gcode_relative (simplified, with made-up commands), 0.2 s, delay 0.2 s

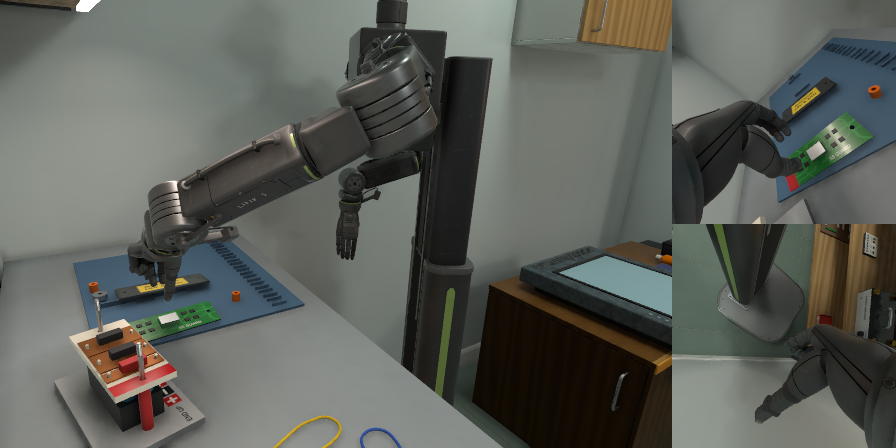R 87 -249 804, -5 -60 -80, 10 79 -60, 81, tips 13 -10 103, 18 89 104, 3 90 105, -11 90 102, -24 88 86. L 450 370 955, 12 -14 -98, -56 81 -19, 32, tips 13 -18 105, 20 -62 105, 5 -62 105, -8 -34 56, -18 -33 50. Base. Camera 220 1046 1285, -6 -95 -31, -100 5 3

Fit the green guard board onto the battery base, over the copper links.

T1 G91 G1 X0.3 Y0.0 Z0.0
T2 G91 G1 X0.8 Y-1.5 Z-3.1 A-0.4 B-0.1 C-0.1 S29.4
T2 M100 (thumb) 0.1 3.3 0.1
T2 M100 (index) 1.0 -0.5 0.0
T2 M100 (middle) 0.0 -0.6 1.0
T2 M100 (ring) -0.1 0.1 0.9
